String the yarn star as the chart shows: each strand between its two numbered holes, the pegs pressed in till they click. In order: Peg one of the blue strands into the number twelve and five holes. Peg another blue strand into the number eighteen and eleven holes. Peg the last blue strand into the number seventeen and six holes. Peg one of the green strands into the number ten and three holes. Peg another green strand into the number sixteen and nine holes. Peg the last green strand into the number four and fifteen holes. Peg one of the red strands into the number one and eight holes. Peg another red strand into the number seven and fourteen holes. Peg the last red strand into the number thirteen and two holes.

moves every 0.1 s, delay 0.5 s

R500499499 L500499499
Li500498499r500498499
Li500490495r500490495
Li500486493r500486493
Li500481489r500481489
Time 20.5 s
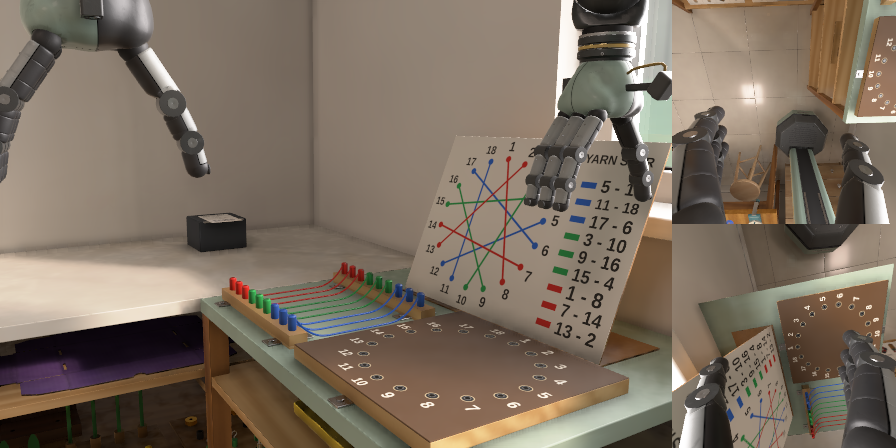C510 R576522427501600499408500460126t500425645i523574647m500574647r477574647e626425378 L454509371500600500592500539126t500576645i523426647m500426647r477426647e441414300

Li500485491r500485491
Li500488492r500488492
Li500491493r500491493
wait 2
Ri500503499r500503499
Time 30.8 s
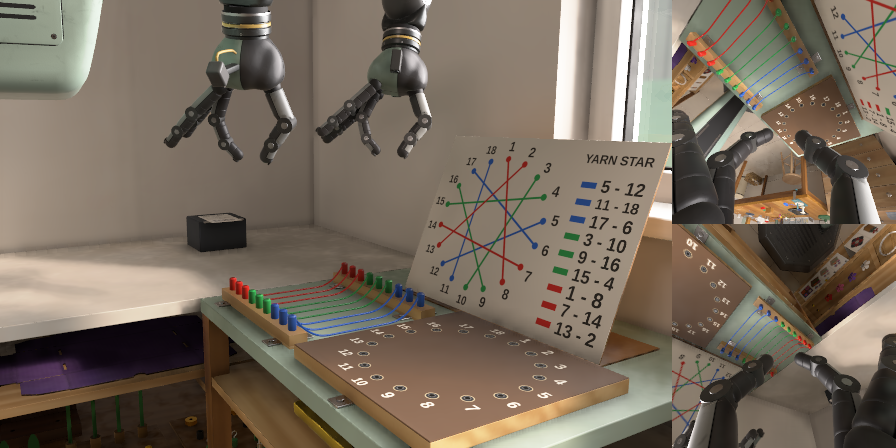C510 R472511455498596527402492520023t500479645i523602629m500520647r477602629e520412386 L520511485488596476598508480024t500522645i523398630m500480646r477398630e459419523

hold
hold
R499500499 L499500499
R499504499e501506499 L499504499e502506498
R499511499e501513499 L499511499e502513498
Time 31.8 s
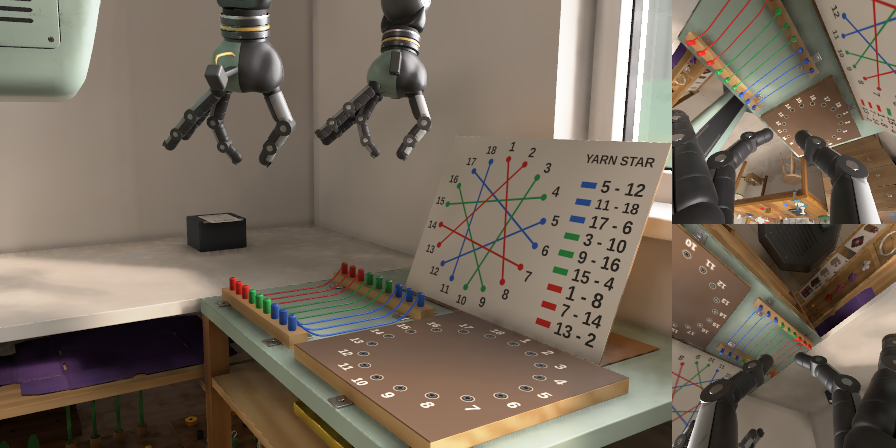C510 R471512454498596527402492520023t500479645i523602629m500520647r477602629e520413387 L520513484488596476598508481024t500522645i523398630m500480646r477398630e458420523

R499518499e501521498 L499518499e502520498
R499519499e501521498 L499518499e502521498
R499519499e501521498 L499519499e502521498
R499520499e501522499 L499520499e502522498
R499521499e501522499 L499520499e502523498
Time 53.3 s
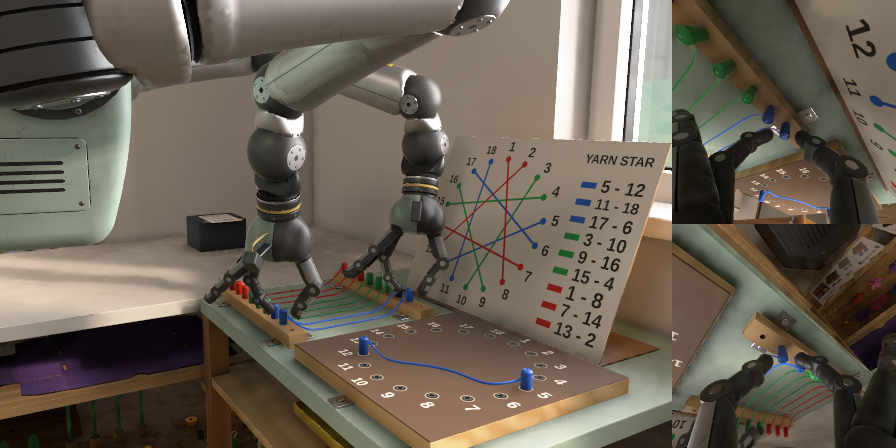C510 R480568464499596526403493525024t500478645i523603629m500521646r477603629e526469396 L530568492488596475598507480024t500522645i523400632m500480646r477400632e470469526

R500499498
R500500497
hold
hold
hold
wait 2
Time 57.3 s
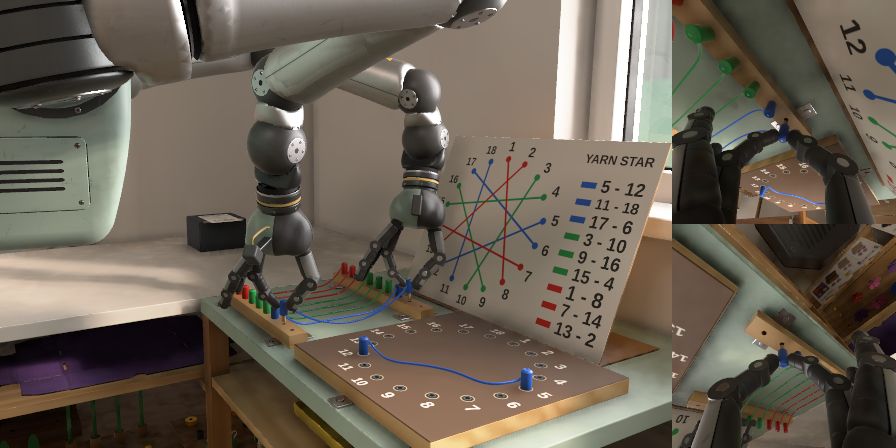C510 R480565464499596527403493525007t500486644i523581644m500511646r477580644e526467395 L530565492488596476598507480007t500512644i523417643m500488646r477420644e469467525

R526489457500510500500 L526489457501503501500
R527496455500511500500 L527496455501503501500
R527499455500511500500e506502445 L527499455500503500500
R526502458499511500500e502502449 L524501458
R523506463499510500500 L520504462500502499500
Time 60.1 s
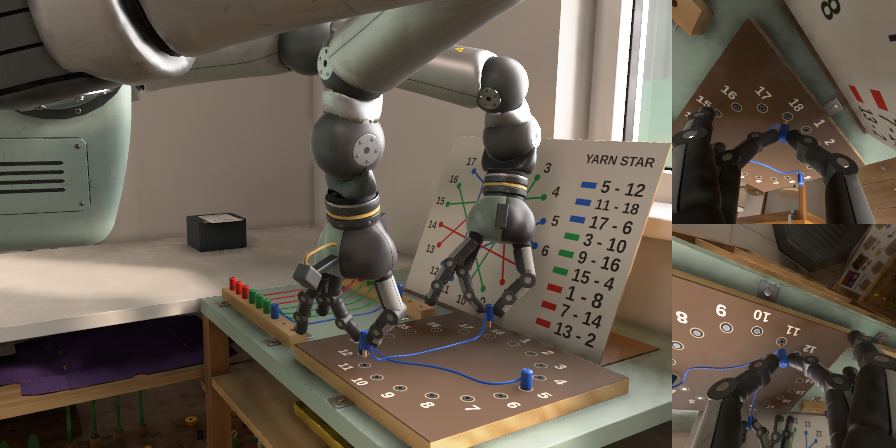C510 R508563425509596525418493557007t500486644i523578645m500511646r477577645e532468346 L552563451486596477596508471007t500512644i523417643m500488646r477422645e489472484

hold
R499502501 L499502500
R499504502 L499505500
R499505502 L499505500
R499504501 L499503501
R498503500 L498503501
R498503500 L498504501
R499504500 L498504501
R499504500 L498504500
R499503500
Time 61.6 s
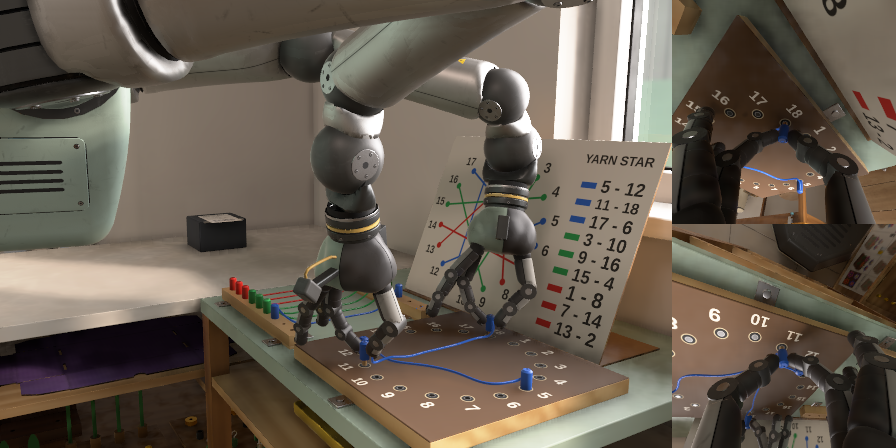C510 R508567426509596525418493557007t500486644i523578645m500511646r477577645e533471347 L553567451486596477596507471007t500512644i523417643m500488646r477422645e490474482

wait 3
Rt500512495i500501500m500481491r500502500 Lt500487495m500519492r500499499
Rt500520490i500503499m500469482r500503499 Lt500479489i500499499m500531483r500497498
Rt500526486i500502499m500462474 Lt500474485m500538475r500498499
Ri500499500m500462474r500499500 L498501501i500501500m500538475
R499502500e500500501 L498502501i500503501r500501501
R499505500e500500502 L498504501i500504502r500502501
R499506501r500499501e501504501 L498506500i500504502
R499507501e501506501 L498507500
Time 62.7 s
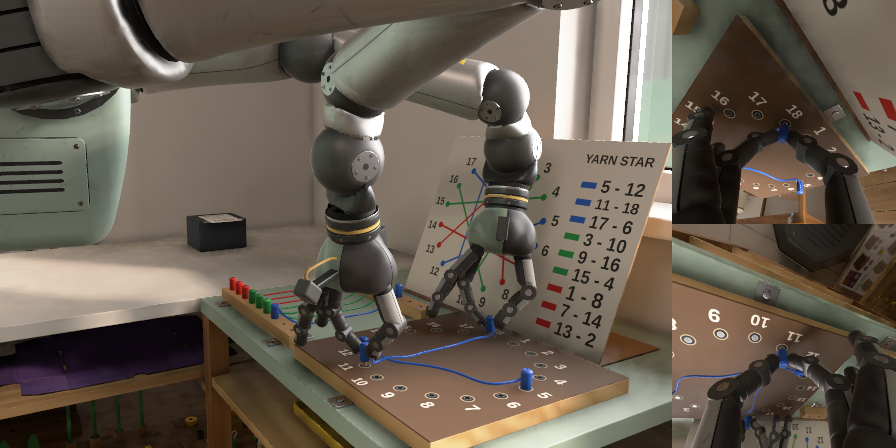C510 R508567426509596525418493556006t500487644i523579645m500510646r477580644e533471347 L553567451486596477596507471006t500512644i523417643m500488646r477421645e490475482

R499508500 L498508501
R499506500 L498508501
hold
hold
hold
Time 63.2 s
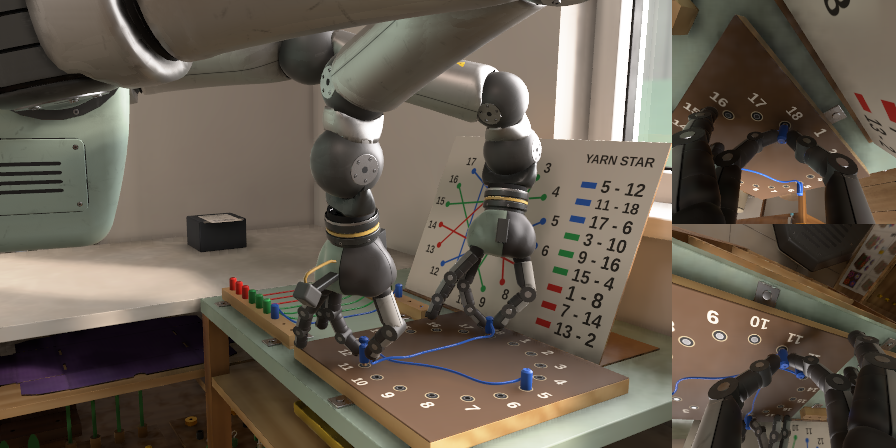C510 R507568426509596525418493556005t500488643i523578645m500511646r477579645e533471347 L553568451486596477596507471005t500511643i523421645m500488645r477422645e490475482

hold
R499505501
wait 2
R499502500 L498502501
R499500500t500518491i500505498m500470482r500505497 L498501501t500482491i500495497m500531483r500495498
Rt500504498i500516492m500490495r500514492 L498500501t500497498i500486492m500512495r500484491
Rt500492501i500519489m500506500r500523485 Lt500509501i500482489m500495500r500482489
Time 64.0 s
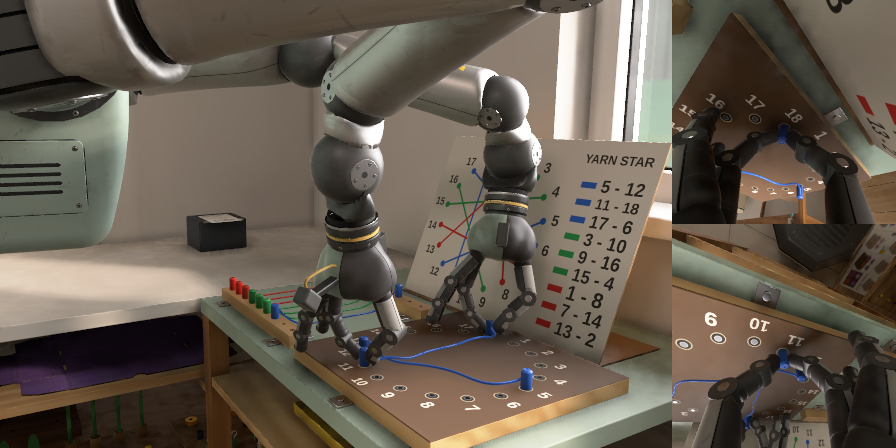C510 R508569426509596525418493557005t500488643i523578645m500511646r477578645e533472348 L553569451486596477596507471005t500510643i523422645m500488645r477422645e490476482

Rt500491502i500514490m500509501 Lt500511501i500484489m500492501r500484488
R499499501t500491501m500510501r500511491 Lt500511501i500488491m500491501r500488491
R499494501t500495501i500504497m500506501 L498494500t500506501i500492494m500494501
R498488501m500502500r500502498 L497487500m500498501
R497479502 L497479502
R495472505500498500500i500504497 L495473506t500499500m500501500
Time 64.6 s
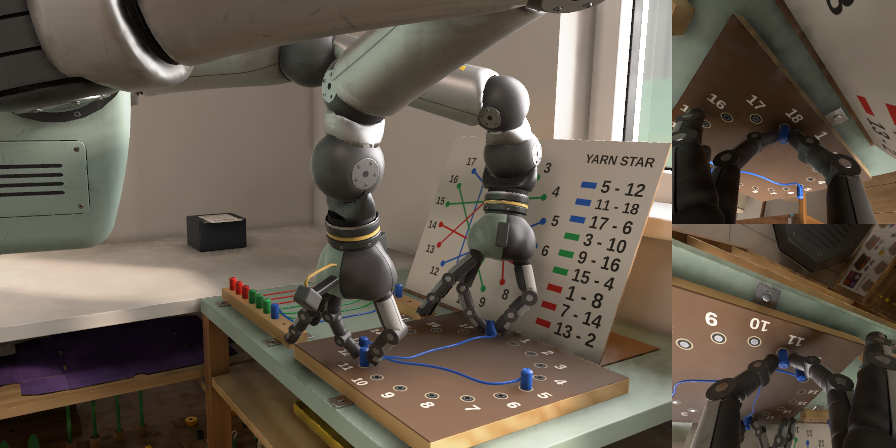C510 R508569426509596525418493557011t500484644i523595636m500513645r477595635e533472347 L553569451486596477596508471012t500515644i523407637m500486645r477407636e490476482

R487474517500496500500i500504496 L487473519500499500500t500499500
R477480531500493500500e500482538 L479479533500498500500
R471488541499491500500 L475488544499498500500
R470495544500491500500 L473495546499498500500
R469499542500491500500i500501499 L472499545500498501500
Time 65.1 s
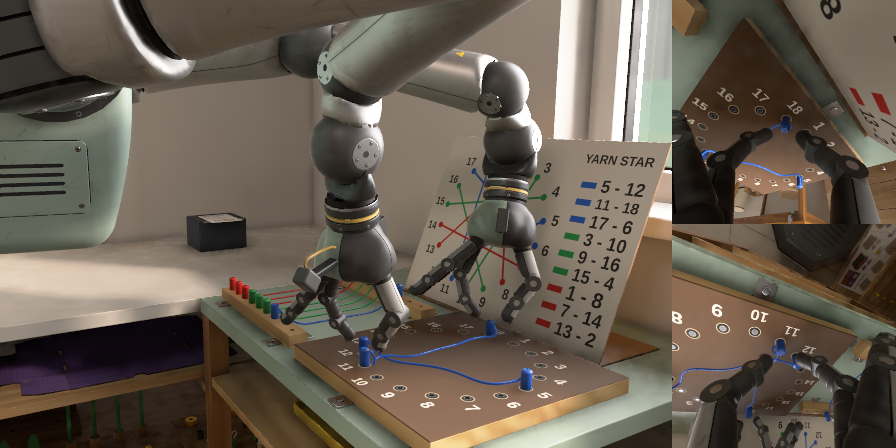C510 R507563426509596525418493556024t500478645i523598633m500520646r477602629e532468347 L553563451486596477596507472026t500523645i523397629m500479647r477397629e489473483

R470499541500490500500 L473499543500498501500
R470500540500490500500e489500548 L474500543500498500500
R471501539501491500500e487502544 L475501541500498500500
R475504534501493500500e488506537 L478504536500498501500
R480508527501494500500e489508530 L482508529500498501500
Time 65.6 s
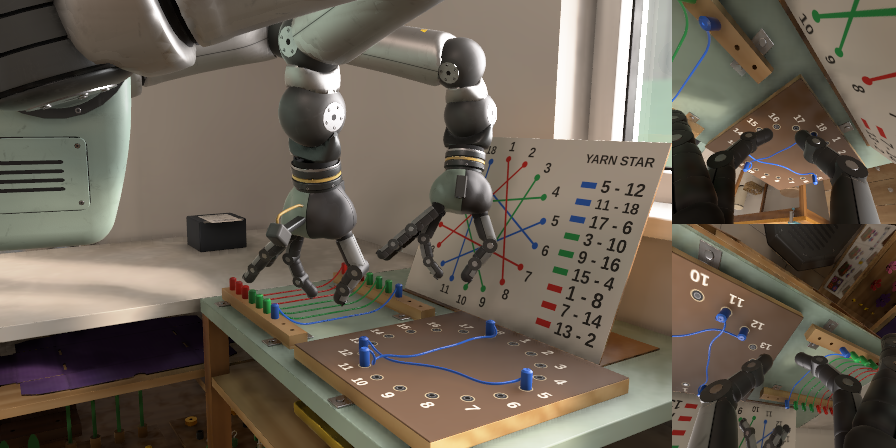C510 R494555445505596526410493544025t500478645i523602629m500520646r477603629e531461368 L541555472487596476597507475024t500522645i523397629m500480647r477397629e481464506

R486513519501495500500e492510522 L488513520
R492515511 L493515511
R496516504501499500500 L496516504501500500500
R499515499 L498515501
R500513498500500500500 L499513499
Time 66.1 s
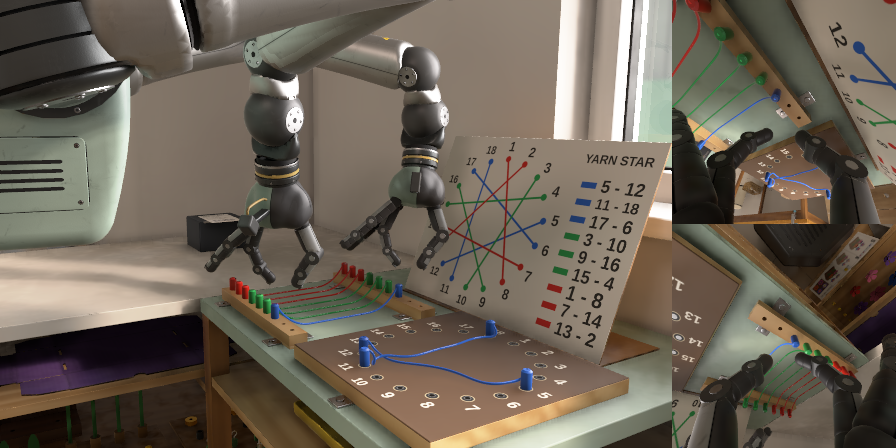C510 R479557466501597526404493529025t500478645i523602629m500520646r477603629e525461394 L529557494487596475597507479024t500522645i523397629m500480647r477397629e468462526

R499510499 L500510499
R499507499 L499507499
R499504499 L499503499
L499501498
hold
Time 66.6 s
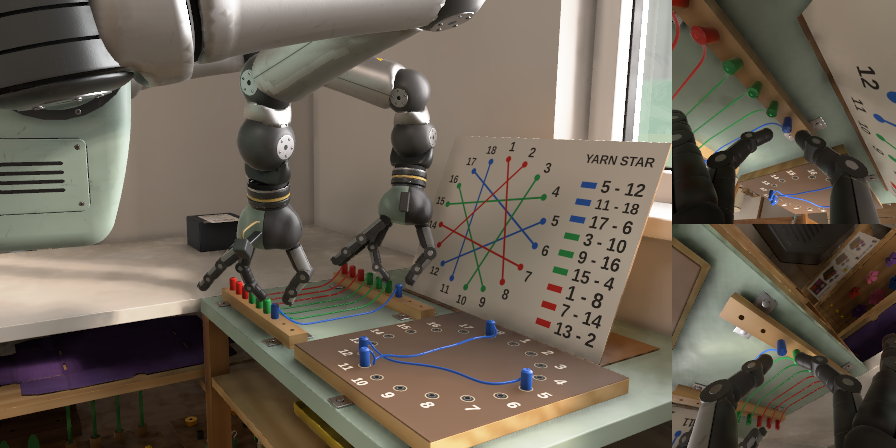C510 R477565471500596527403493525025t500478645i523602629m500520646r477603629e523467402 L526565499487596476598508480024t500522645i523397629m500480647r477397629e465467530

hold
hold
hold
R500500498
R500500497 L501498498
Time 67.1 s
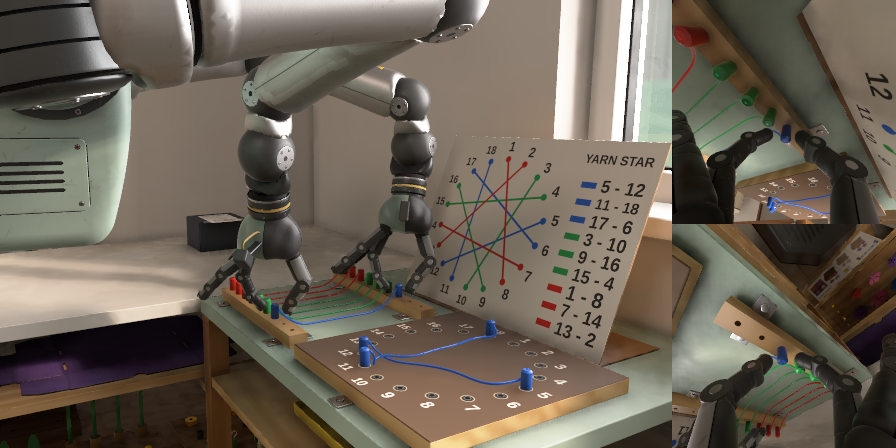C510 R476568471500596526403493525025t500478645i523602629m500520646r477603629e523469403 L526569499487596476598508480024t500522645i523397629m500480647r477397629e466469530

hold
L500499498
hold
hold
hold
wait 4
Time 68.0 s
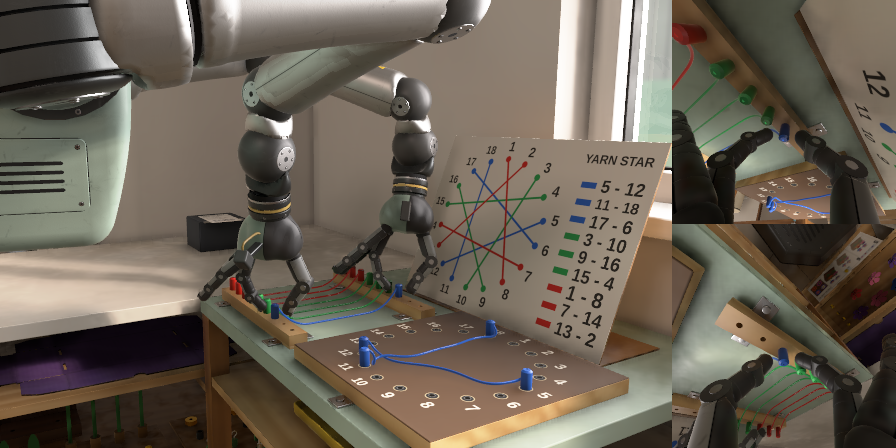C510 R477568471500596526403493525025t500478645i523602629m500520646r477603629e523470402 L526568499488596476598508480024t500522645i523397629m500480647r477397629e466469529

R500499498
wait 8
Rt500503500m500497500 Lt500497500m500503500
Rt500505500m500496500 Lt500495500m500505500
Rt500505500m500496500 Lt500495500m500505500
Rt500505500m500496500 Lt500495500m500505500
Rt500505500m500496500 Lt500495500m500505500
Rt500505500m500496500 Lt500495500m500505500
Rt500505500m500496500 Lt500495500m500505500
Rt500501500m500499500 Lt500498499m500504498
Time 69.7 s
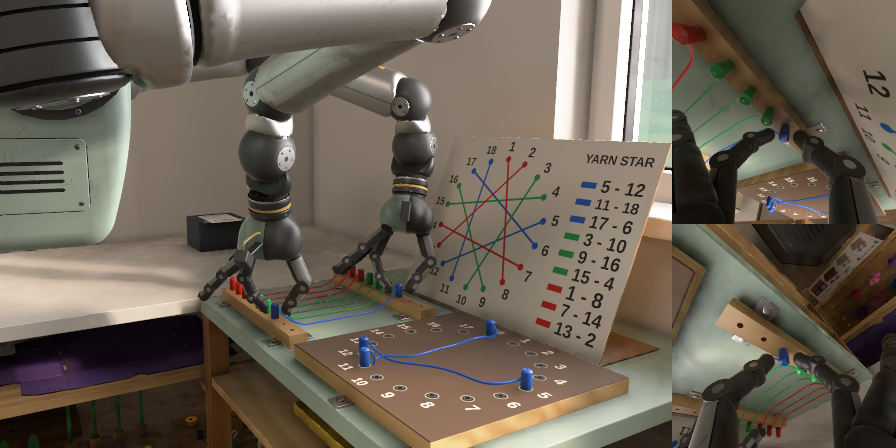C510 R477568470500596526403493525019t500481645i523602629m500518646r477603629e523470402 L526568499488596476598508480018t500519645i523397629m500483647r477397629e466469529

Rt500504498i500499501m500494497r500499502 Lt500495497i500503502m500510495r500503502
Rt500507497i500496503m500488495r500496504 Lt500489495i500506505m500518492r500506505
Rt500510495i500494505m500484493r500494505 Lt500488495i500506505m500518492r500508507
Ri500494505r500492507 Li500506505m500517493r500506505
Rt500510496i500494505r500492506 Li500506505r500505503
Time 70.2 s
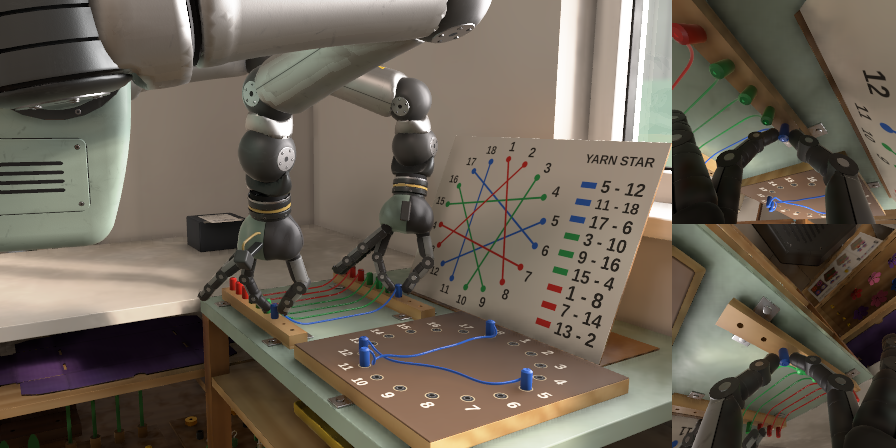C510 R477568470500596526403493525009t500486645i523602629m500514647r477603629e523470402 L526568499488596476598508480009t500514645i523397629m500487648r477397629e466469529

Ri500493505r500495504 Li500507505r500504503
Ri500493504 Li500507505
Ri500493504r500497502
Ri500493504
Lr500501500
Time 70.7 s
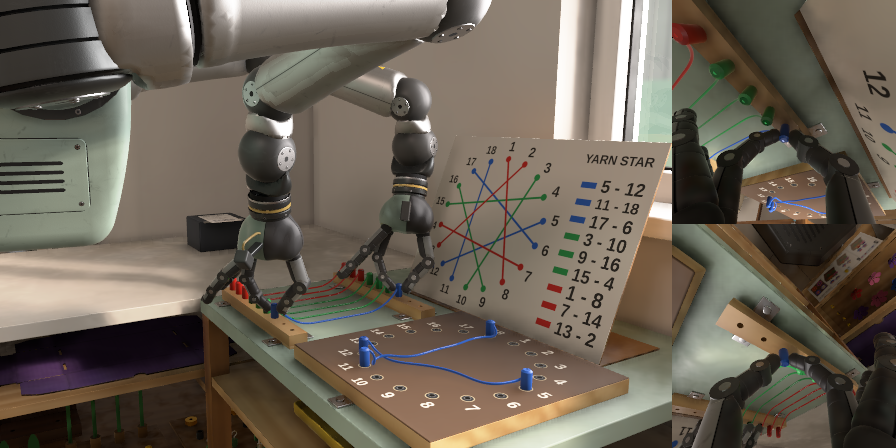C510 R477568470500596526403493525007t500487644i523596634m500512646r477594636e523470402 L526568499488596476598508480007t500513645i523405635m500489646r477407637e466469529

R499497499i500495503r500498501 L499497499
R499495499i500495503r500498501 L499495499
R499495499i500495503r500498501 L499494498i500499499r500504502
R500495498i500495503r500497502 L499494498r500506503
R500494498 L499494499i500501500r500506503
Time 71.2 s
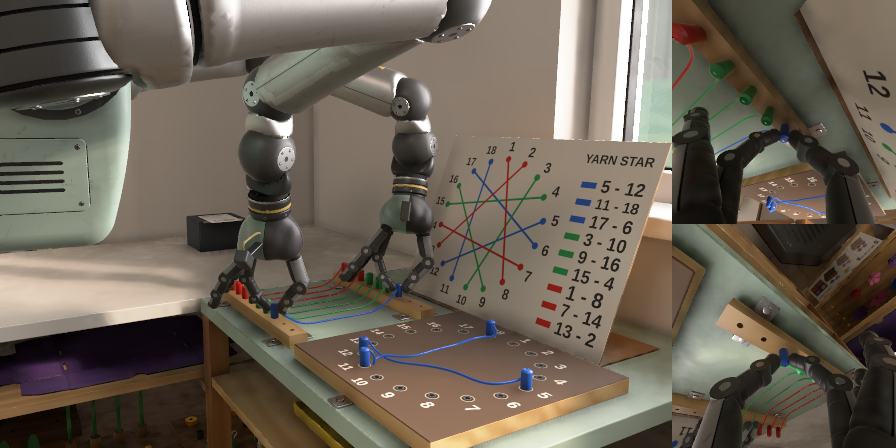C510 R477568470500596526403493525007t500487644i523586640m500512646r477589640e523470402 L526568499487596476598508480007t500513645i523412641m500489646r477410640e466469529

R500492499 L500493499i500503502r500505503
R500490499 L499490499i500505502r500505502
R500484498r500501499 L499484498
R501475496 L500475498
R507472488500499500500 L503471495500498500500i500505502
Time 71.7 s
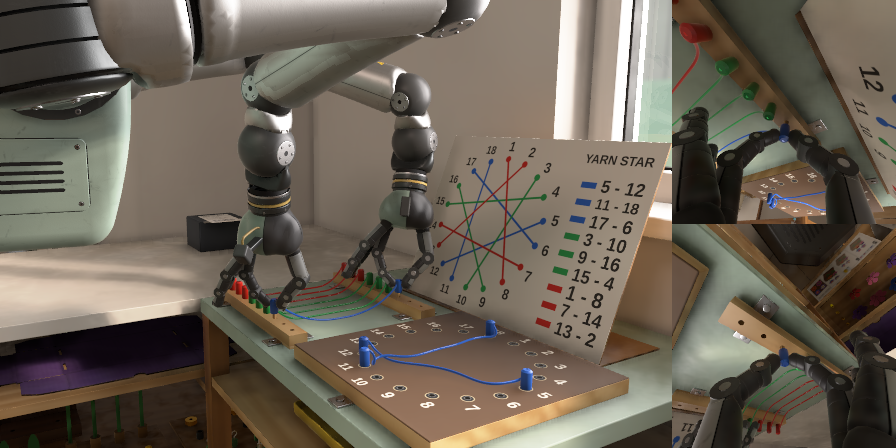C510 R477566470500596526403493525007t500487644i523579645m500512646r477586642e523468402 L526566499488596476598508480007t500513645i523412640m500489646r477416642e466468530

R517474475r500498501e510481466 L507473489500497500500
R525481465500499500500 L511480485500496500500
R530489459500499500500 L512489483500495500500
R533496458500499500500r500498501 L512496482500495500500
R534499459500499500500 L511499482500495500500
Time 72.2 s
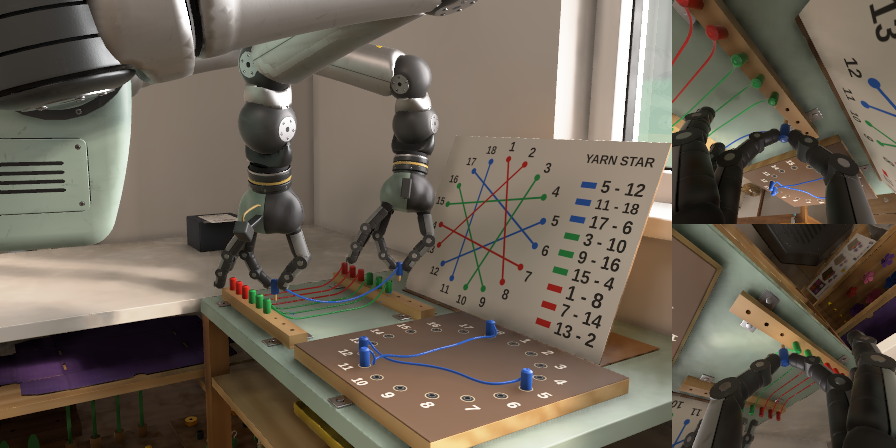C510 R477557469500596527403493525007t500487644i523578645m500512646r477585642e523464400 L527557498488596476598507480007t500513645i523418643m500489646r477422645e465464530

R534499460500498500500e505504441 L510499481500494500500
R534499461r500498501e500503442 L509499480500494500500
R535499461499499500500 L508499480500495500500
R536500462499499500500 L508499479500495500500
R537499463500499500500 L508499478500494499500
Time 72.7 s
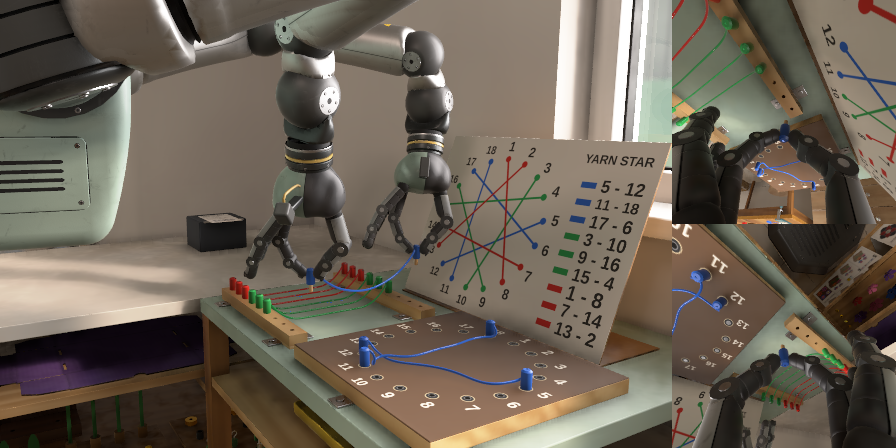C510 R493550449499596527403493523007t500487644i523578645m500512646r477583643e530458374 L533550490490596475599507489007t500513645i523422645m500489646r477422645e468460525

R538499463500499500500 L507500477500494499500
R539499464500498499500e486505460 L507499476500495500500
R539500466 L507499475500495500500
R538501468 L506501473500494500500
R536504471499499500500 L505505474500495500500
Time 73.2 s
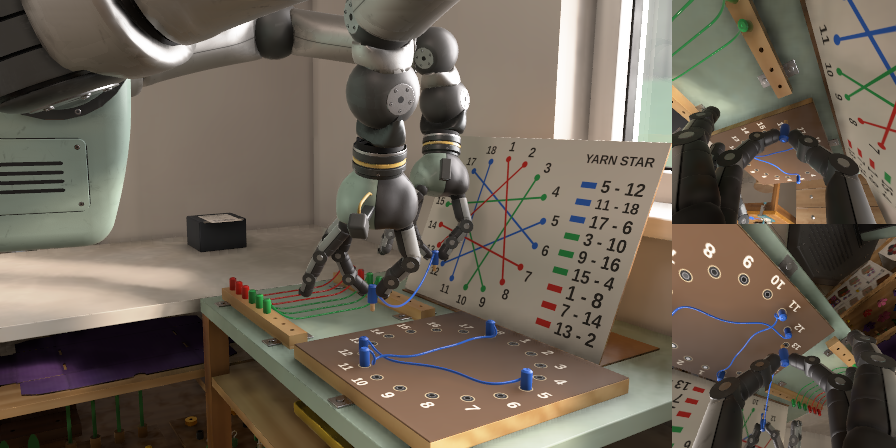C510 R513550428498596527402492520007t500487644i523578645m500512646r477581644e529462342 L539550479492596474600508499007t500513645i523422645m500489646r477422645e473462520

R530509479 L504509476500496499500
R522515488499499499500 L503514480499497499500
R514517495 L501517485499498500500
R506516501 L500516490500499500500
R501514503 L499514495
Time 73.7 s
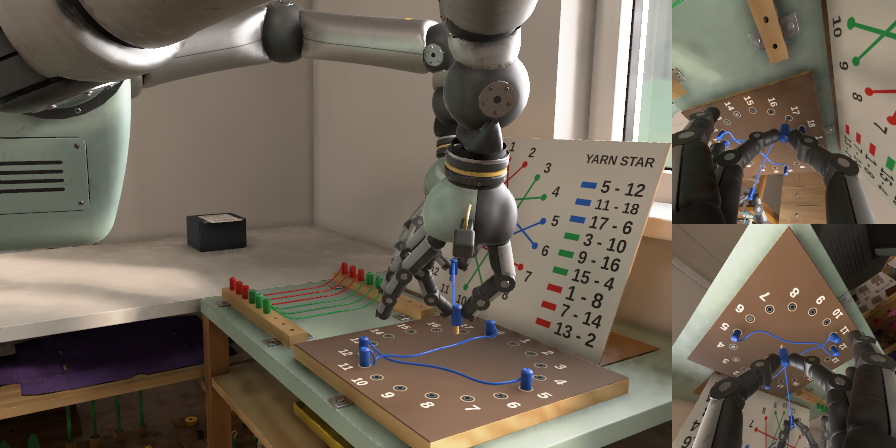C510 R534551408497596527402492518007t500487644i523578645m500512646r477581644e522466319 L543551465495596474599508510007t500513645i523422645m500489646r477422645e477465513

R499511502 L498511498
R499508501 L498509499
R499505501e502500503 L498506500
R499502501e501498501 L499503501
Le501498497
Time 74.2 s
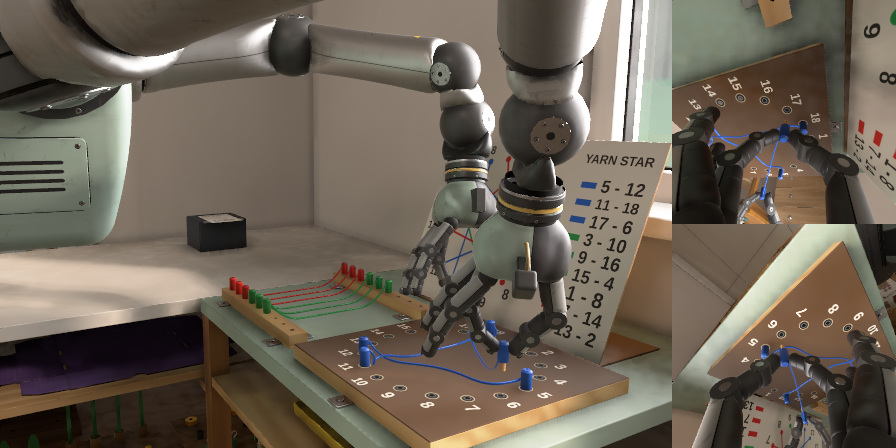C510 R544559404497596526402492516007t500487644i523578645m500512646r477581644e522470317 L545559456496596473599508514007t500513645i523422645m500489646r477422645e481470509

hold
hold
L498499500
hold
hold
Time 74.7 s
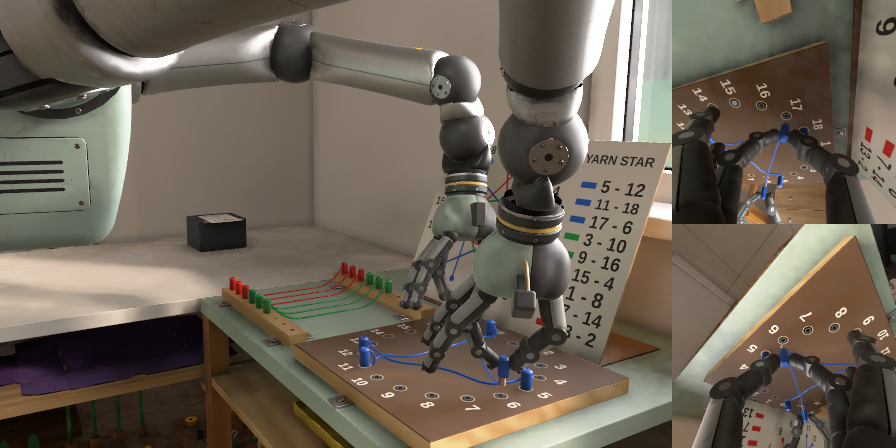C510 R544563404497596526402493516007t500487644i523578645m500512646r477581644e522471318 L544563455496596473599508514007t500513645i523422645m500489646r477422645e482473508

R498499502 L498499502
hold
R498499501
hold
hold
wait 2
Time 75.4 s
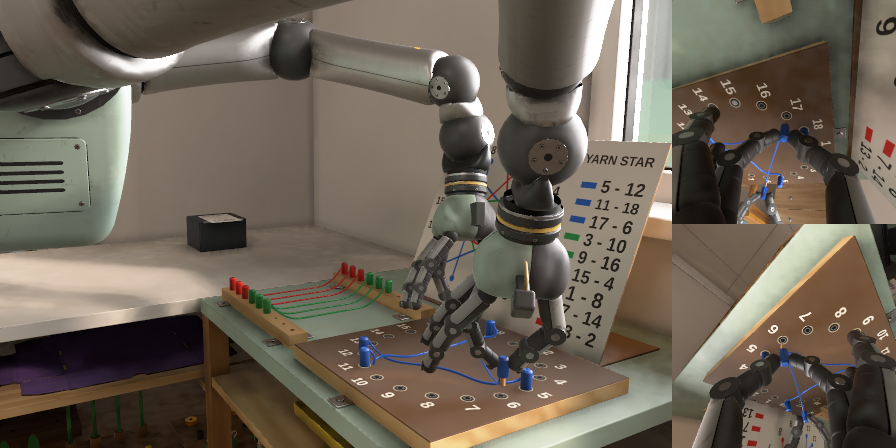C510 R544563404497596526402493516007t500487644i523578645m500512646r477581644e522471318 L544563456497596473599507514007t500513645i523422645m500489646r477422645e482472508

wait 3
R499502500 L498502501
R498505499 L498505501
R498505500 L499505500
R499503500 L499503500
R499503500 L498503500
R499503500 L498503501
R499503501 L499503501
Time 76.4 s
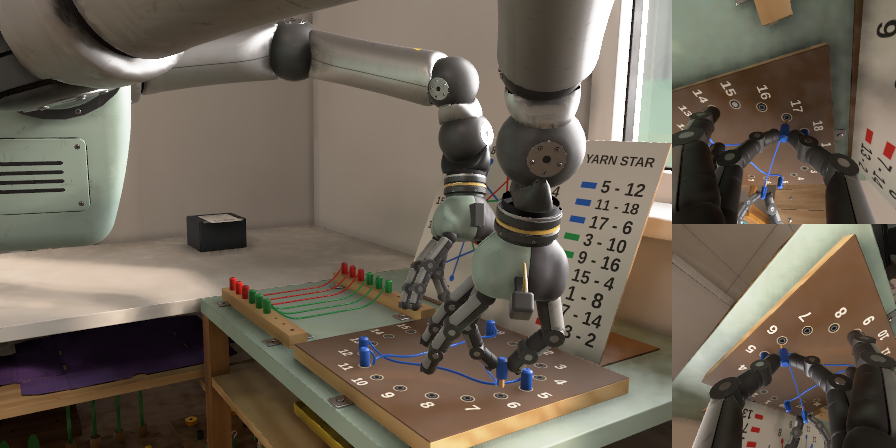C510 R544564404497597526402493516007t500487644i523578645m500512646r477581644e522472319 L544564456497596473599508514007t500513645i523422645m500489646r477422645e482472508

R499504501 L499504501
hold
hold
R499501500 L498502500
hold
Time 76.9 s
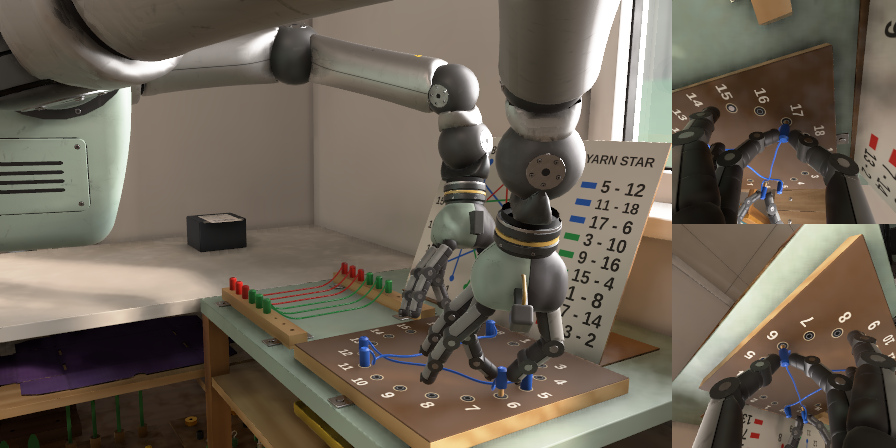C510 R544566404497596526402493516007t500488644i523578645m500512646r477581644e523473318 L544566456497596473599507514007t500513645i523422645m500489646r477422645e482474508

hold
hold
hold
hold
hold
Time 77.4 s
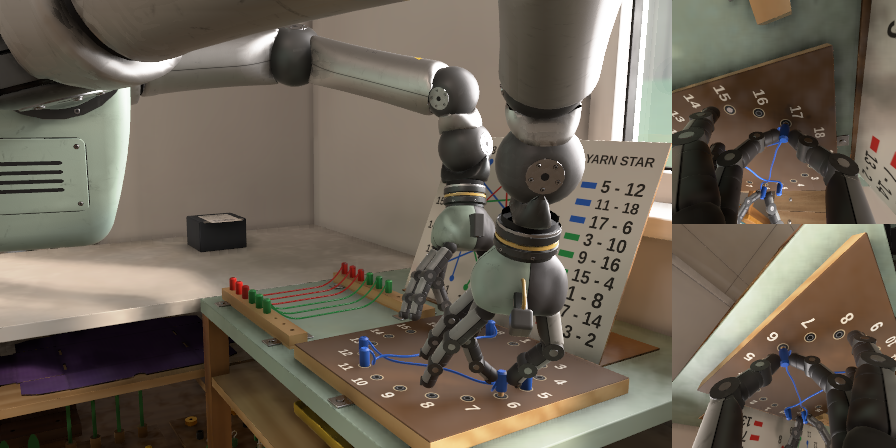C510 R544567404497596526402493516007t500488644i523578645m500512646r477581644e523473319 L544567456497596473599507514007t500513645i523422645m500489646r477422645e482474508

hold
Rt500517492i500503498m500475487r500501499 Lt500482492i500498499m500527486r500497499
Rt500525486m500463477 Lt500474486m500539475
Rt500526485i500501499m500462475r500499500 Lt500472484i500499500m500540472r500499500
Rr500498501 Li500501500m500540472r500501501
R498502500i500498501m500462475r500497501 L498502501i500502501r500502501
R498504500 L498504501
R499506500 L498506501
R499507501 L499508501
R499508501 L499508501
R499507500 L498508501
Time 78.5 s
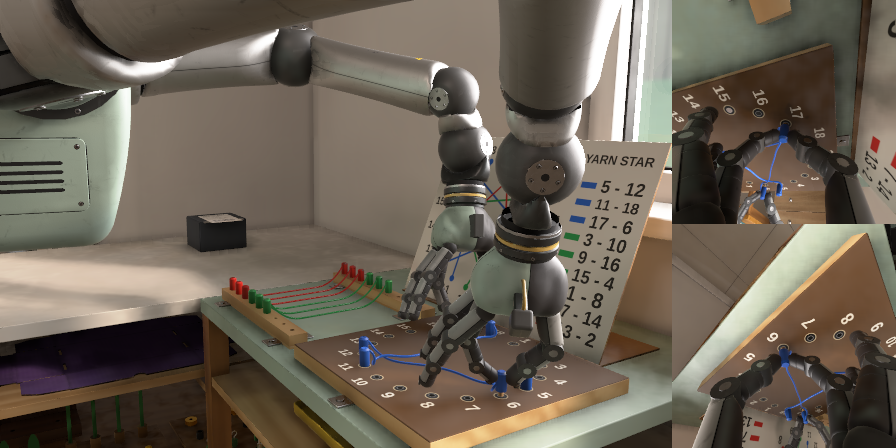C510 R544567404497596526402493516005t500489644i523579644m500512646r477580644e523473319 L544567456497596473599507514005t500512644i523421644m500489646r477420644e482474508

L498505501
R498505500
hold
hold
hold
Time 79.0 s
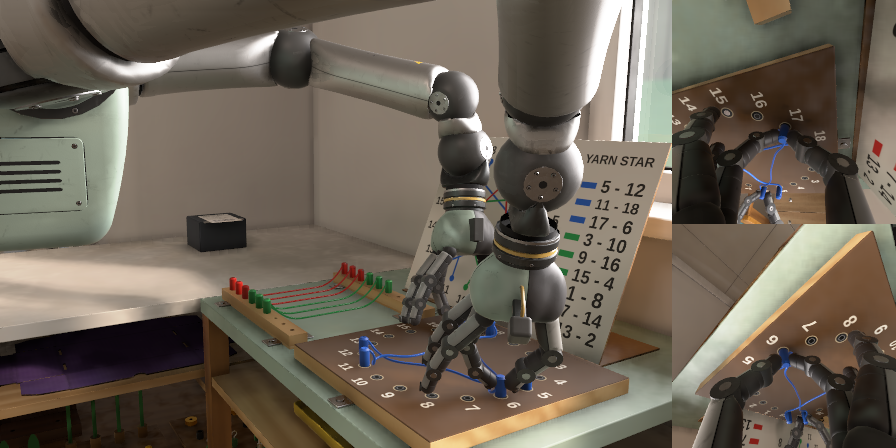C510 R544569404498596526402493516005t500489643i523578645m500512645r477578645e523474319 L544569456497596473599507514005t500511644i523422645m500489646r477422645e482476508

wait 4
R498502500t500522487i500502499m500464477r500502499 L498503501t500476487i500498499m500538476r500499499
R498501500t500511494i500511495m500478489r500510495 L498501501t500488494i500489495m500523488r500490494
R498501500t500496500i500517491m500498499r500515491 L498500501t500503500i500481489m500501498r500480488
Rt500490502i500517489m500508501r500519488 Lt500510501i500479486m500492500
Rt500489502m500509501r500516489 Lt500510501m500490501r500487491
R499498501t500491501m500509501 Lt500509501m500491501r500493494
R499493501t500495500i500504497m500503500 L498494500t500504500m500496500
R498488501t500498500 L498487500t500501500i500499499m500499500r500498498
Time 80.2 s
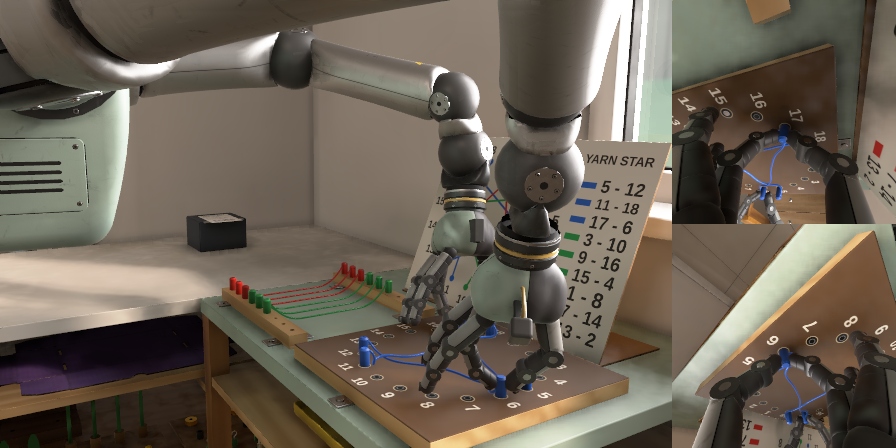C510 R544569404497596526402493516006t500489643i523582643m500512646r477581643e523474319 L544569456497596473599507514006t500512644i523419643m500488646r477419644e482476508

R497479501t500501500i500505496m500499500r500501499 L498478501t500499500m500501500r500496497
R494472504t500501500i500504496 L497472504
R482473514i500504496e502486508 L495473515500502500500r500498498
R469479525i500504496e506485515 L491480525500504500500i500498498
R462488532500500500500i500502498 L489489531500505500500
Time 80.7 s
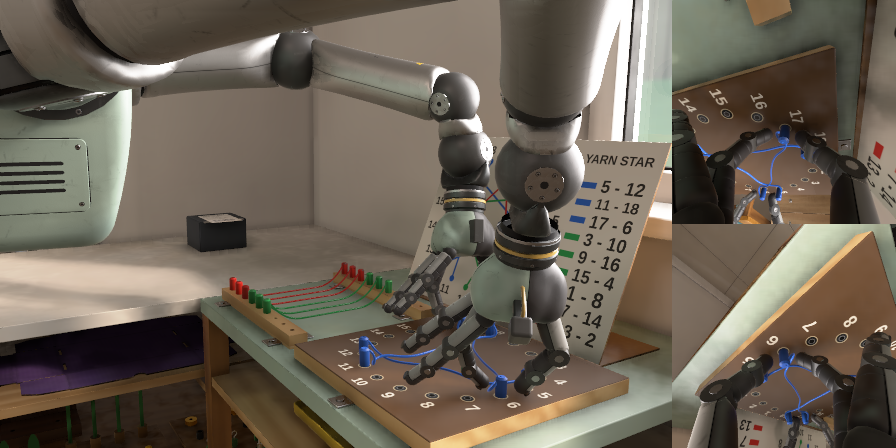C510 R544569404497597526402493516026t500478645i523595636m500521647r477602630e523474319 L544568456497596473599507514026t500523645i523398630m500479647r477400631e482475508

R460496534 L488496532500505500500
R460499535 L488499530500506500500
R460499535i500502498 L489500529500506500500
R460499535e512494543 L489499528500505500500
R461499536e509493549 L488499527500505500500
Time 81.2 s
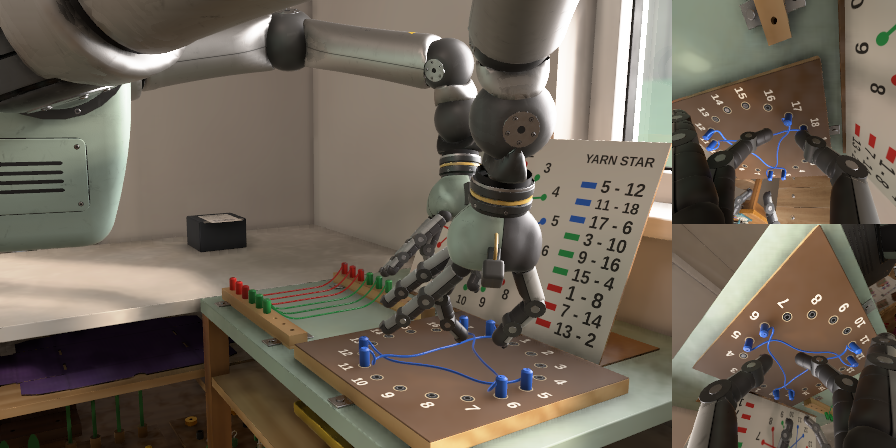C510 R536556410498596526402493516024t500478645i523598633m500520647r477603629e523468321 L542556462496596473599507511024t500522645i523399631m500480647r477397629e478468513

R461500537e507495552 L488500526500505500500
R462500537 L488500525500505501500
R463499537i500505496 L488499523500505501500
R464499537 L488499522500505500500
R464499538 L488500521500505500500
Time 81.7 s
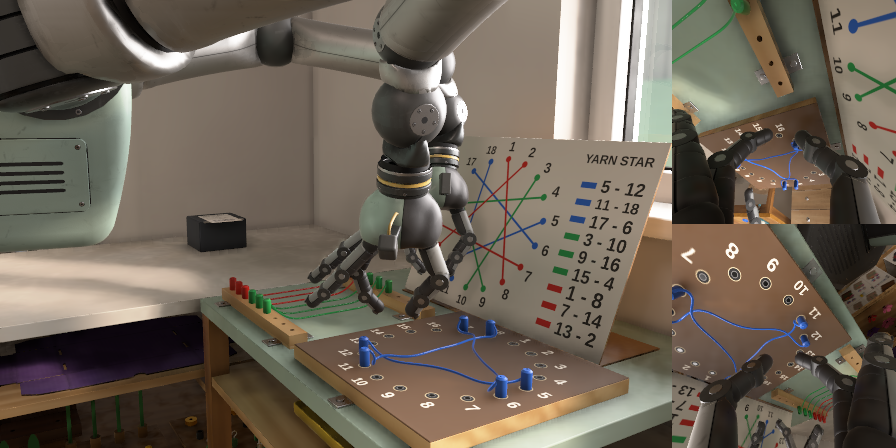C510 R515555429498596526402493517024t500478645i523596635m500520647r477603629e530465341 L537555478493596474600507501024t500522645i523399631m500480647r477397629e472465521

R465500538i500504496e489498552 L487500520500505500500
R467500538i500503497e485499551 L487500519500505500500
R469501536i500503497e484502546 L488501517500504500500
R472504532i500503498e484505540 L489504514501504500500
R478508526e486507532 L490508511501503500500
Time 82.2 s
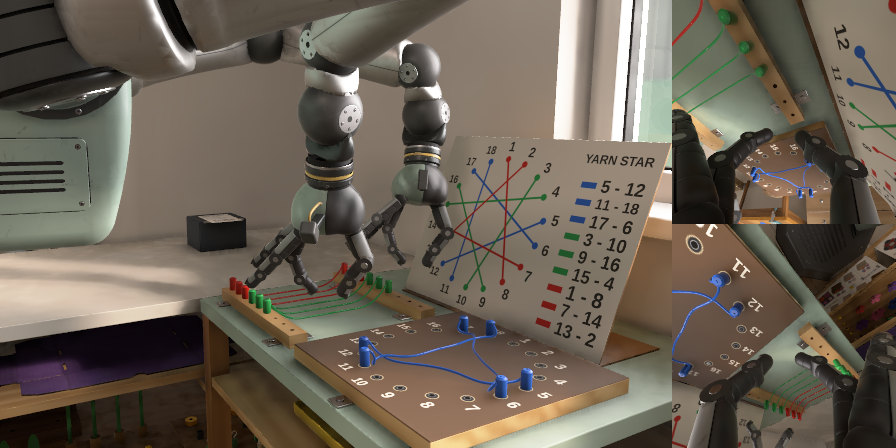C510 R495555450498596526402493517024t500478645i523598633m500520647r477603629e531463371 L531555492490596474599508491024t500522645i523399631m500480647r477397629e467463527

R485512518i500503497 L493512507500502500500
R491515511 L495516503500502500500
R496516505 L498516501
R498515500 L499515500
R499512498 L499513499
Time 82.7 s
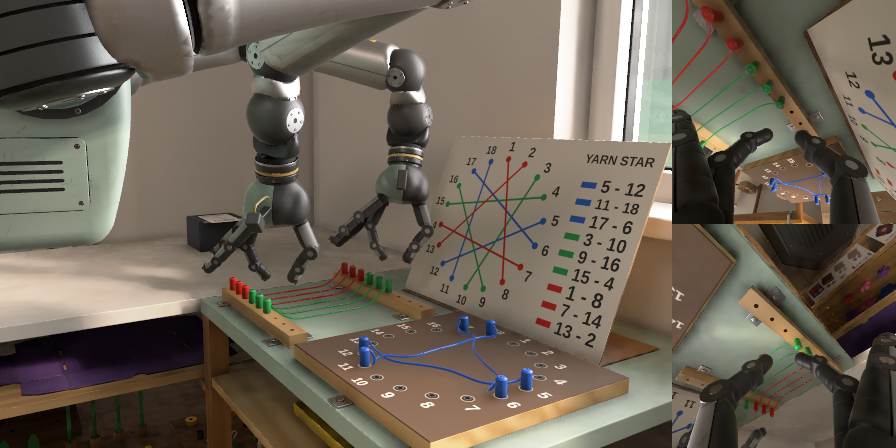C510 R477556471498597526402493517024t500478645i523600632m500520647r477603629e523463399 L524557503488596475598508482024t500522645i523399631m500480647r477397629e462463532

R500510498 L499509498
R500507499 L499506499
R499504499 L499504499
hold
hold
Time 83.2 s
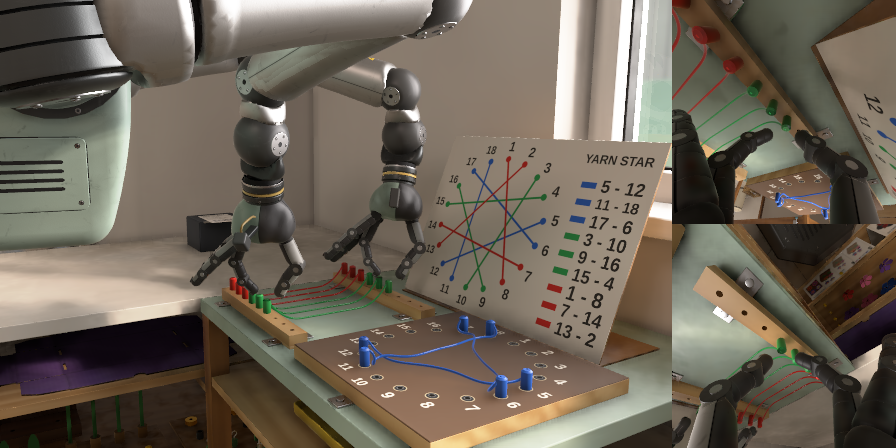C510 R473564478498596526402493517024t500478645i523602629m500520647r477603629e520469407 L523565506487596476598508480024t500522645i523399631m500480647r477397629e462467534

hold
L500499499
hold
R500499498
hold
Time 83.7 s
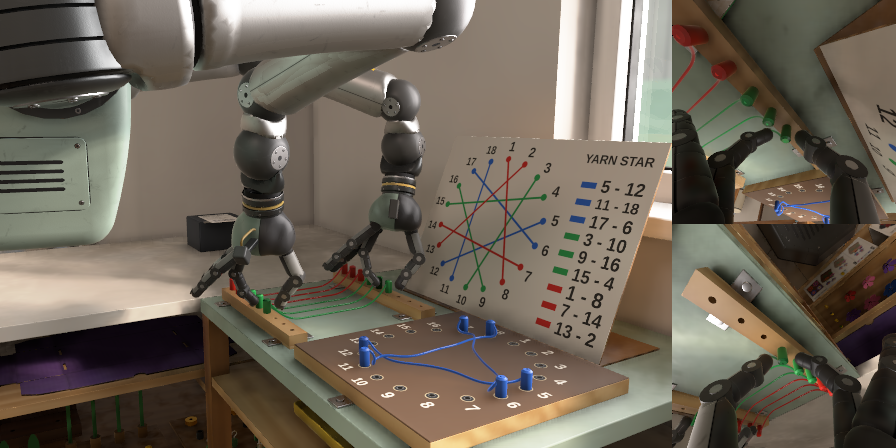C510 R473568477498596527402493516024t500478645i523603629m500520647r477603629e520471408 L522568506488596476598508480024t500522645i523399631m500480647r477397629e462469534

R500499498
hold
hold
hold
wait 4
L500499498
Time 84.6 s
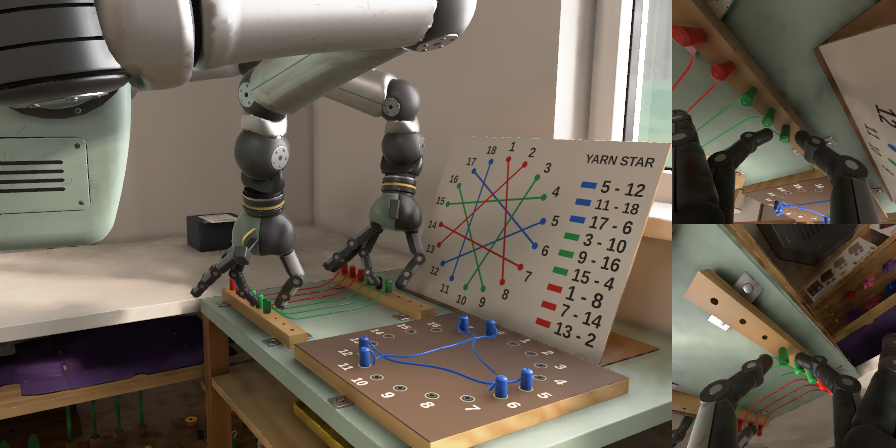C510 R473568477498596527402493516024t500478645i523603629m500520647r477603629e520471407 L523569506488596476598507480024t500522645i523399631m500480647r477397629e462469534

hold
L500498498
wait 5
L500500497
hold
hold
hold
hold
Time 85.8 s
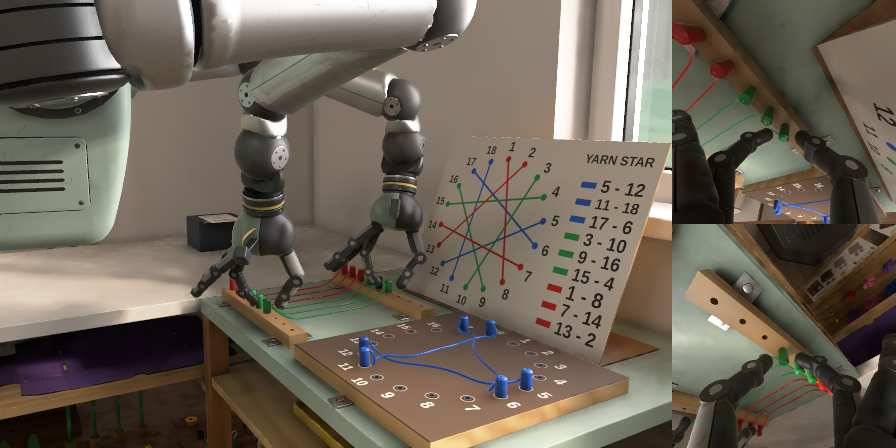C510 R473568477498596527402493516024t500478645i523603629m500520647r477603629e520471407 L523568505488596476598507480024t500522645i523399631m500480647r477397629e462469533

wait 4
L499498500
L498498500
hold
L499499499
hold
hold
hold
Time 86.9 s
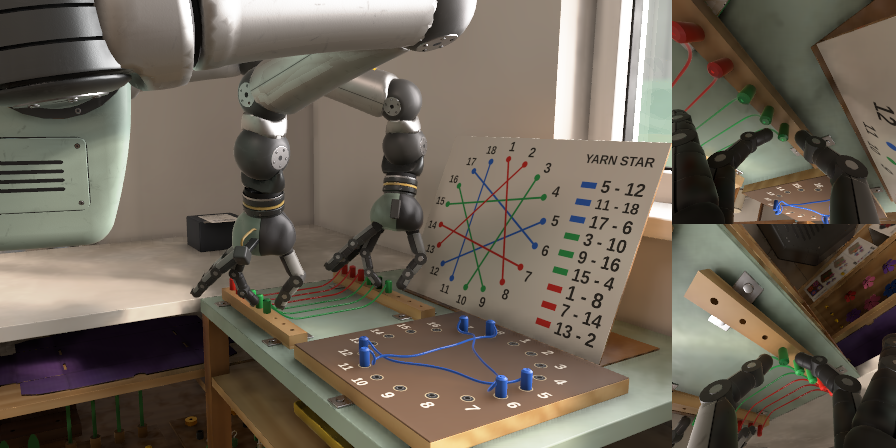C510 R473568477498596527402493516024t500478645i523603629m500520647r477603629e520471407 L523568505488596476598507480024t500522645i523399631m500480647r477397629e462469533

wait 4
Rt500501500m500499500 Lt500499500i500498498m500501500
Rt500505500m500495500 Lt500495500m500505500
hold
Rt500505500m500495500 Lt500495500i500498498m500505500
Rt500505500m500495500 Lt500495500m500505500
Rt500505500m500495500 Lt500495500m500505500
Rt500505500m500495500 Lt500495500m500505500
Rt500501500m500499500 Lt500499499m500502499
Rt500503498i500498502m500493497r500498501 Lt500496498i500499499m500508497r500502502
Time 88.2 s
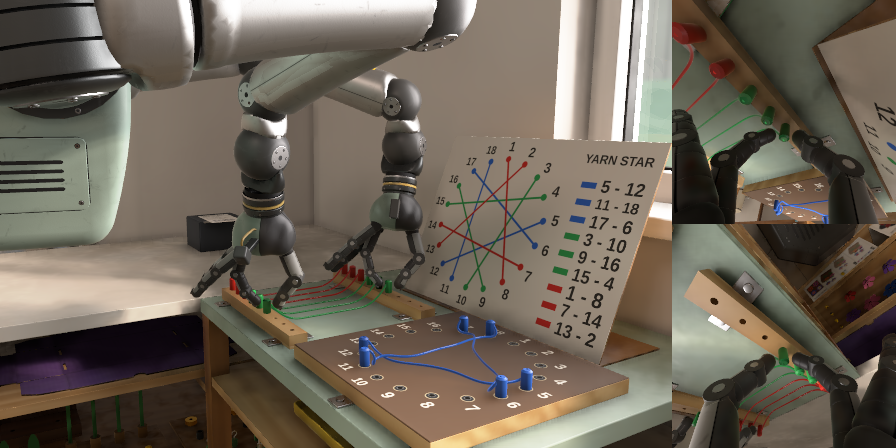C510 R473568477498596527402493516017t500482645i523603629m500516647r477603629e520471407 L523568505488596476598507480017t500518645i523399631m500484647r477397629e462469534

Rt500507497i500494505m500487494r500494505 Lt500492496i500502502m500514493r500506505
Rt500510495i500494505m500484492r500494505 Lt500489495i500505504m500517492r500506505
Rt500510496i500494505m500484493r500494505 Lt500489496i500507505m500516493r500506505
Ri500494505r500494505 Li500507505r500506505
Ri500493505r500493505 Li500507505r500506505
